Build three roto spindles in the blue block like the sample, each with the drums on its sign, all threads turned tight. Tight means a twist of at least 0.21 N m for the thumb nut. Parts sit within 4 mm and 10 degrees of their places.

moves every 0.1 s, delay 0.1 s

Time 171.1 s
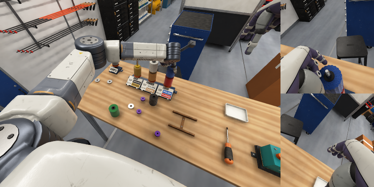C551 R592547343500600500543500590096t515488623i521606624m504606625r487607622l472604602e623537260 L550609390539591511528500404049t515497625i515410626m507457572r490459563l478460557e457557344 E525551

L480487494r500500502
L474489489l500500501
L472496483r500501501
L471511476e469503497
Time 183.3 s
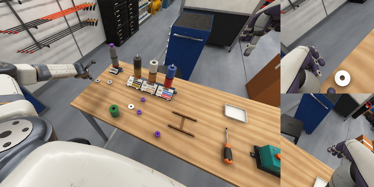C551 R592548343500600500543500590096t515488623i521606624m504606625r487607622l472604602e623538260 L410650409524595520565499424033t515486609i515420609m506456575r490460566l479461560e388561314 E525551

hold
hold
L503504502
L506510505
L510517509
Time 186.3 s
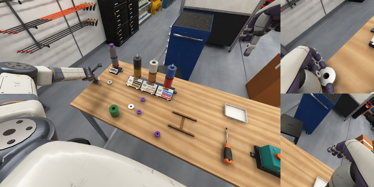C551 R592548343500600500543500590096t515488623i521606624m504606625r487607622l472604602e623538260 L416660414524595520565500424020t517478607i517430608m506456569r490460562l479460556e396567321 E525551

L537466498m500500497r500500497l500500498
L543465498
L545465498m500500497r500499498l500499498
L545466498500500500500
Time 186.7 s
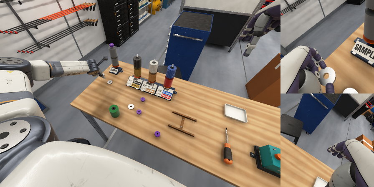C551 R592548343500600500543500590096t515488623i521606624m504606625r487607622l472604602e623538260 L431645413524595520565500424020t517478607i517430608m506456565r490460558l479460553e395562321 E525551

L544466498e512491512
L544465499m500499499r499499499l500499499
L545465499
L545465498
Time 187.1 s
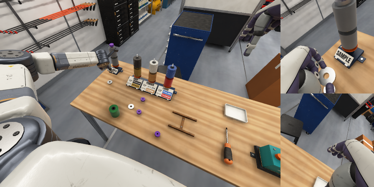C551 R592548343500600500543500590096t515488623i521606624m504606625r487607622l472604602e623538260 L450630412524595521565500424020t517478607i517430608m506456563r490459557l479459551e400559326 E525551

L544465498r500498499
L544465498
L544466498e527488517
L544466498
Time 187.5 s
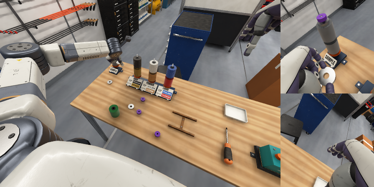C551 R592548343500600500543500590096t515488623i521606624m504606625r487607622l472604602e623538260 L468615411524595520565500424020t517478607i517430608m506455562r490457556l478458551e408556332 E525551

L543467499
L537473500
L530479502
L519487503
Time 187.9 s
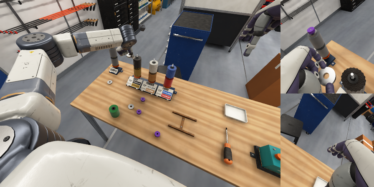C551 R592548343500600500543500590096t515488623i521606624m504606625r487607622l472604602e623538260 L486602411524595520565500424020t517478607i517430608m506455562r490457556l478458551e420551338 E525551

L510494503
L503500502
hold
hold
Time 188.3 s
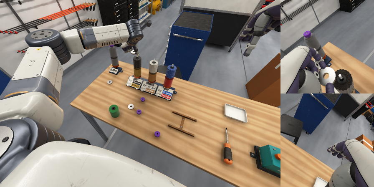C551 R592548343500600500543500590096t515488623i521606624m504606625r487607622l472604602e623538260 L492598412524595520565500424020t517478607i517430608m506455562r490457556l478458551e425550340 E525551

hold
L504502503
L508504506
L511506509
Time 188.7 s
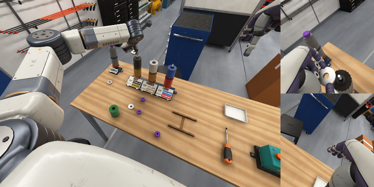C551 R592548343500600500543500590096t515488623i521606624m504606625r487607622l472604602e623538260 L492599412524595520565500424020t517478607i517430608m506455562r490457556l478458551e426550340 E525551

L512508510e517499505
L509509507e511500503
L504509503
L501510500
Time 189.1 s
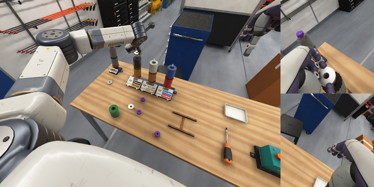C551 R592548343500600500543500590096t515488623i521606624m504606625r487607622l472604602e623538259 L497602416524595520565500424020t517478607i517430608m506455562r490457556l478458551e431551342 E525551

L500511500
L499512500
L500511500
L500508500
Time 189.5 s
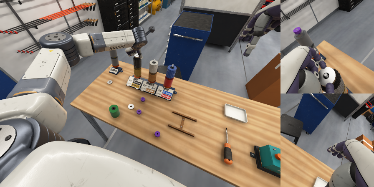C551 R592548343500600500543500590096t515488623i521606624m504606625r487607622l472604602e623538260 L497607416524595520565500424020t517478607i517430608m506455562r490457556l478458551e432553342 E525551

L500506500
hold
L500501500
hold
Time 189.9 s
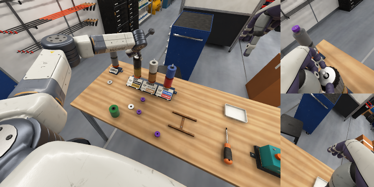C551 R592548343500600500543500590096t515488623i521606624m504606625r487607622l472604602e623538260 L497609416524595520565500424020t517478607i517430608m506455562r490457556l478458551e432555342 E525551

hold
Lt500497499i500504499
Lt501500500i500501500
Lt500502500i500498500
Lt499505500i500496500
Lt498510503i499490501m500501503r500501502l500501501
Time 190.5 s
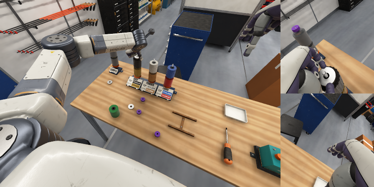C551 R592548343500600500543500590096t515488623i521606624m504606625r487607622l472604602e623538260 L497609416524595520565500424021t517478607i517429608m506455562r490457556l478458551e432555342 E525551

Lt498507502m500501507r500504504l501503503
Li499495501m500501509r500501505l501502505
Lm500501507r500501503
L499500500t501500500m500500505r500499505l500500502
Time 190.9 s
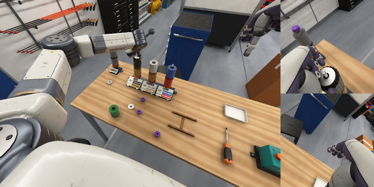C551 R592548343500600500543500590096t515488623i521606624m504606625r487607622l472604602e623538260 L497609416524595520565500424034t515487609i516420609m506456569r490460559l479461554e432555342 E525551

L499498499l500499503
L496494496l500500503
L491488493m500500501r500500502
L483489490500501500500
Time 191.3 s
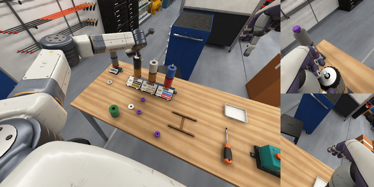C551 R592548343500600500543500590096t515488623i521606624m504606625r487607622l472604602e623538259 L496608415524595520565500424033t516487609i516420609m506457573r490459564l478460558e431554342 E525551

L474496490500502500500r500501501l500500501
L466510492500504500500r500501501e467500488
L459524494500506500500
L456533495500507500500
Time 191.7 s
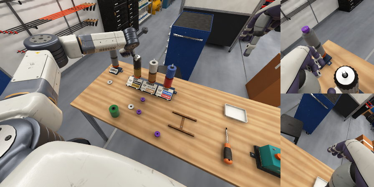C551 R592548343500600500543500590096t515488623i521606624m504606625r487607622l472604602e623538260 L486607412524595520563500422033t516487609i516420609m506457574r490459566l478461559e420553338 E525551

L455536496500507500500
L454537496500507500500
L456535496500506500500
L455536495500506500500
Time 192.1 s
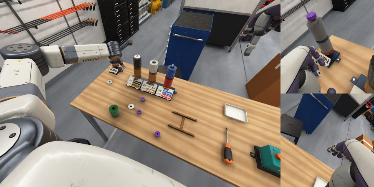C551 R592548343500600500543500590096t515488623i521606624m504606625r487607622l472604602e623538260 L467621410526595517555501416033t516487609i516420609m506457574r490460566l478461559e405557329 E525551

L455535496500507500500e477502481
L455535496500507500500
L455535496500507500500
L460534496500506500500
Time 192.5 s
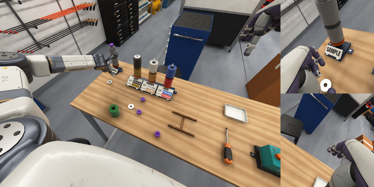C551 R592548343500600500543500590096t515488623i521606624m504606625r487607622l472604602e623538260 L448636408527595515546500411033t516487609i516420609m506457574r490460566l478461559e395559321 E525551

L468529498500505500500
L480522499500503500500
L492513500
L499506501
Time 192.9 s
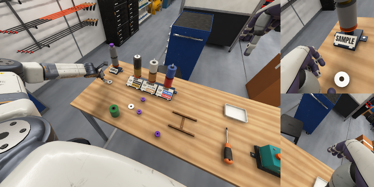C551 R592548343500600500543500590096t515488623i521606624m504606625r487607622l472604602e623538260 L435649406528595512539500408033t516487609i516420609m506457574r490460566l478461559e391562317 E525551

L501502500500500500500
hold
hold
hold
L504505502
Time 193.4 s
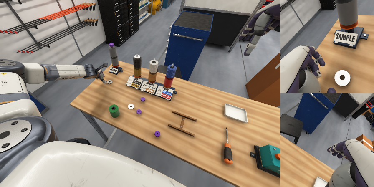C551 R592548343500600500543500590096t515488623i521606624m504606625r487607622l472604602e623538260 L434650407528595512539500408033t516487609i516420609m506457574r490460566l478461559e392562318 E525551

L508510504
L512517506
L514521507
L511521505
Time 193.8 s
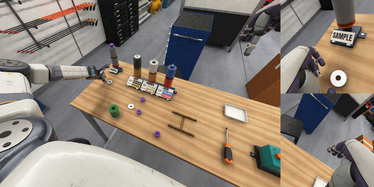C551 R592548343500600500543500590096t515488623i521606624m504606625r487607622l472604602e623538260 L437654408529595512539500408033t516487609i516420609m506457574r490460566l478461559e395564320 E525551

L507516503
L504510501
L502507501
L501503501
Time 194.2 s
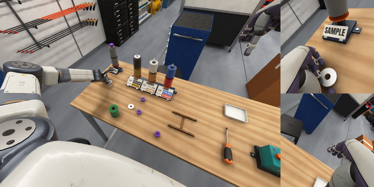C551 R592548343500600500543500590096t515488623i521606624m504606625r487607622l472604602e623538260 L441662409529595512539500408033t516487609i516420609m506457574r490460566l478461559e399569323 E525551

hold
hold
Lt501495498i501505498
hold
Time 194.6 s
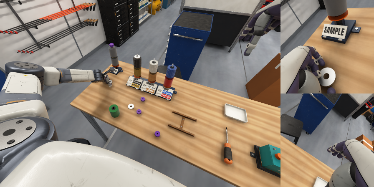C551 R592548343500600500543500590096t515488623i521606624m504606625r487607622l472604602e623538260 L441662410529595512539500408033t516486608i516420609m506457574r490460566l478461559e400569324 E525551

Lt500495498
Lt500495500i500505500
Lt500496500i500505500
Li500505500
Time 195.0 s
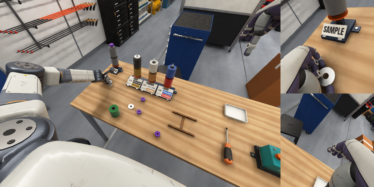C551 R592548343500600500543500590096t515488623i521606624m504606625r487607622l472604602e623538260 L441662410528595512539500408025t516481606i516426607m506457574r490460566l478461559e400569324 E525551

Lt500501500i500501500
Lt500499499i501502499m500500499r500500499l501500499
Lt500496499i501504498m500500497r500500497l501500497
Lt500494499i501505498
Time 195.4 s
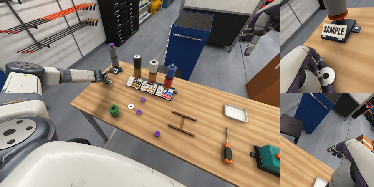C551 R592548343500600500543500590096t515488623i521606624m504606625r487607622l472604602e623538260 L441662410528595512539500408023t517480607i517428608m506457574r490460566l478461559e400569324 E525551

Li501507498m500500497r500500497
L500497500t501494498m500500497r500500497l500500498
L501492500500501500500m500500497l501499498e499493501
L505481500500503500500t500493498m500500497r500500497l501499498
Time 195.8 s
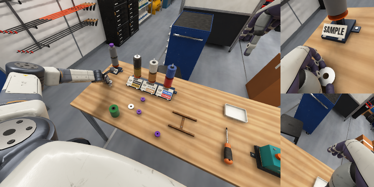C551 R592548343500600500543500590096t515488623i521606624m504606625r487607622l472604602e623538260 L441662410528595512539500408021t517479607i517429607m506457570r490460562l479461556e400569324 E525551

L511471500500507500500m500500497r500500497l500499498
L520463500500512500500
L528458500500516500500m500500497r500499497l500500498
L533456501500518500500
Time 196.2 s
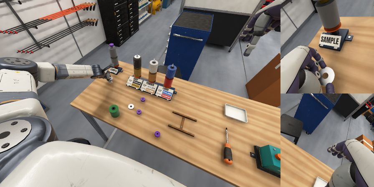C551 R592548343500600500543500590096t515488623i521606624m504606625r487607622l472604602e623538260 L446651410529595509530500404020t517478606i517429608m506457566r491460559l479459553e397564323 E525551

L535455501499519500500m500499497l500499498
L534455501499519500500e503482504
L534456500500519500500r499499499e506483507
L533456500500519500500
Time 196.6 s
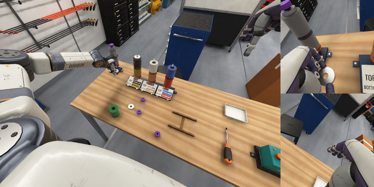C551 R592548343500600500543500590096t515488623i521606624m504606625r487607622l472604602e623538260 L460632410531595501503500400021t517478606i517429608m506456563r491459557l478459551e397557324 E525551

L534455501500520500500
L534455501500520500500m500499500r500498499
L535456501500520500500
L537461501500519500500
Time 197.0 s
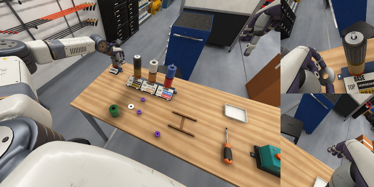C551 R592548343500600500543500590096t515488623i521606624m504606625r487607622l472604602e623538260 L474613410529595492475500403021t517478606i517429608m506455563r490458556l478458551e401551327 E525551

L540467501500519500500
L546478500500519500500
L550490500500519500500e539500521
L554498501500519500500e545500520
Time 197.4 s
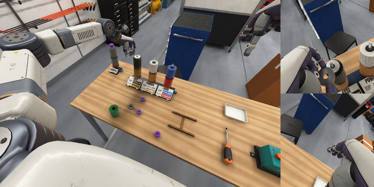C551 R592548343500600500543500590096t515488623i521606624m504606625r487607622l472604602e623538260 L491599410526595484449500414021t517478606i517429608m506455563r490457556l478458551e412549334 E525551

L555499501500518499500
L548500498500515500500
L538500496500512500500
L522500496500507500500
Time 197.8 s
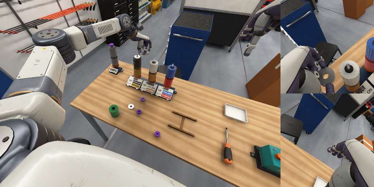C551 R592548343500600500543500590096t515488623i521606624m504606625r487607622l472604602e623538259 L513598409521595478428500430021t517478606i517429608m506455563r490457556l478458551e431551342 E525551

L510500497
L502500498
hold
hold
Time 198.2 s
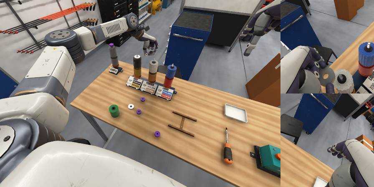C551 R592548343500600500543500590096t515488623i521606624m504606625r487607622l472604602e623538260 L520598408520595476424499435021t517478606i517429608m506455563r490457556l478458551e437552343 E525551

hold
L504502496
L507504492
L509506488
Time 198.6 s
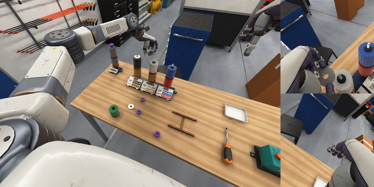C551 R592548343500600500543500590096t515488623i521606624m504606625r487607622l472604602e623538260 L520598407520595476424500435021t517478606i517429608m506455563r490457556l478458551e437552343 E525551

L510507487
L508509491
L504510496
L501511498
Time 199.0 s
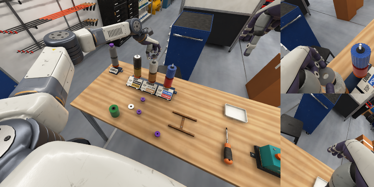C551 R592548343500600500543500590096t515488623i521606624m504606625r487607622l472604602e623538260 L524601403520595476424500435021t517478606i517429608m506455563r490457556l478458551e436552343 E525551

L501511499e499502499
L500511500e501502500
L500511500
L500509500
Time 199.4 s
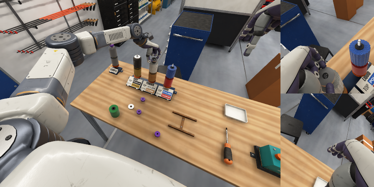C551 R592548343500600500543500590096t515488623i521606624m504606625r487607622l472604602e623538260 L524606402520595476424500435021t517478606i517429608m506455563r490457556l478458551e436554343 E525551

L500506500
hold
L500501500
hold
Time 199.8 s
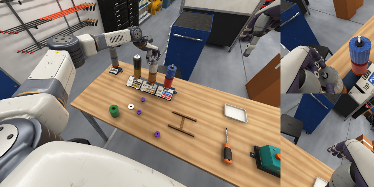C551 R592548343500600500543500590096t515488623i521606624m504606625r487607622l472604602e623538260 L524609402520595476424500435021t517478606i517429608m506455563r490457556l478458551e436556343 E525551

hold
Lt500497499i500504499
Lt499500500i500501500
Lt500502500i500498500
Lt500505500i500496500
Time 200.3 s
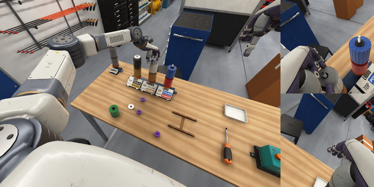C551 R592548343500600500543500590096t515488623i521606624m504606625r487607622l472604602e623538260 L524609402520595476424500435022t517478607i517429608m506455563r490457556l478458551e436556343 E525551

Lt499509503i499491502m500501503r500501502l500501501
Lt499507502m500501506r500504504l501503503
Lt499503502i499495502r500501505l500502505
Li499499500m500500506r500501503
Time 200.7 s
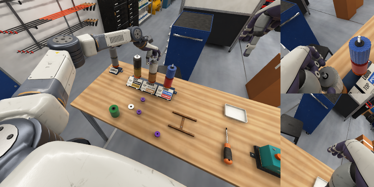C551 R592548343500600500543500590096t515488623i521606624m504606625r487607622l472604602e623538260 L524609402520595476424500435034t516487609i516420610m506456567r490459558l479460553e436556343 E525551

Lm500500505r500500506l500500502
L499499501m500501505l501500502
L497494504r500501505
L493486508r500500502
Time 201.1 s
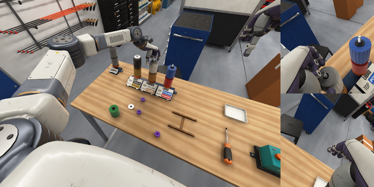C551 R592548343500600500543500590096t515488623i521606624m504606625r487607622l472604602e623538260 L524609402520595476424500435033t516486609i515420610m506456573r490460564l478461556e436556343 E525551

L491477511l500500502
L491468510
L494466507l500500502
L497471503e501485500
